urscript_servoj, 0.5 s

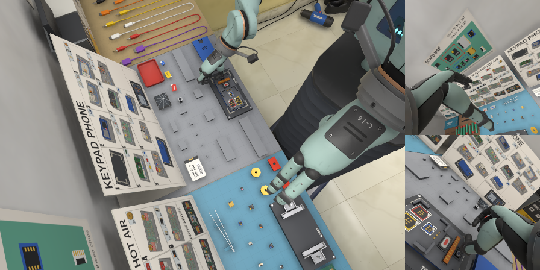R joints -26 56 -10 130 31 -68 81, 279 -366 32, 2 7 -100, 94 -34 0, 12, tips 14 22 91, 14 57 92, 5 36 62. L joints 126 38 -87 90 120 -95 108, 470 -29 463, 0 0 -100, -100 0 0, 81, tips 13 10 103, 18 -89 104, 3 -90 105. Torso joints 353. Base. Camera 614 -52 799, -23 -25 -94, -71 70 -1
servoj([-0.4529, 0.9793, -0.1803, 2.2775, 0.5411, -1.1884, 1.4209]) # right
rq_move(218) # right
set_thumb([0.014, 0.022, 0.091]) # right
set_index([0.014, 0.057, 0.092]) # right
set_middle([0.005, 0.036, 0.062]) # right
servoj([2.2000, 0.6634, -1.5185, 1.5691, 2.0887, -1.6527, 1.8863]) # left
rq_move(0) # left
set_thumb([0.013, 0.010, 0.103]) # left
set_index([0.018, -0.089, 0.104]) # left
set_middle([0.003, -0.090, 0.105]) # left
set_torso([0.353])
set_base([0.000, 0.000, 0.0000])

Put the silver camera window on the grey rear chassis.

servoj([-0.2176, 1.0719, -0.2062, 1.9447, 0.8104, -0.8454, 1.2198]) # right
rq_move(234) # right
set_thumb([0.014, 0.025, 0.089]) # right
set_index([0.015, 0.050, 0.090]) # right
set_middle([0.005, 0.036, 0.061]) # right
servoj([2.2016, 0.6681, -1.5181, 1.5755, 2.0898, -1.6529, 1.8888]) # left
set_base([0.000, 0.000, -0.0001])
